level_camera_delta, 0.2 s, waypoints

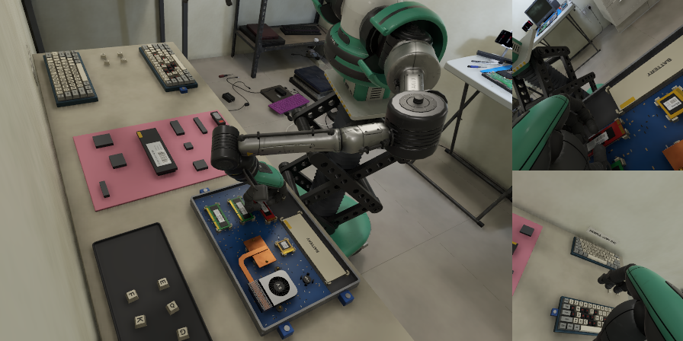R -88 330 1022, 0 100 0, -99 0 -16, 96, tips 15 -12 123, 21 106 124, 4 106 125, -13 107 122, -28 104 102. L 96 596 527, -1 100 1, -86 0 -50, 7, tips 18 -32 106, 18 -63 107, 7 -43 74, -10 -40 66, -21 -39 59. Base. Camera 620, 9 67 73, 99 -14 0

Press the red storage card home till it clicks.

R500500500500500500500 L497500504500502500499t500499500i500503500m500500500r500500500l500500499 B501500500
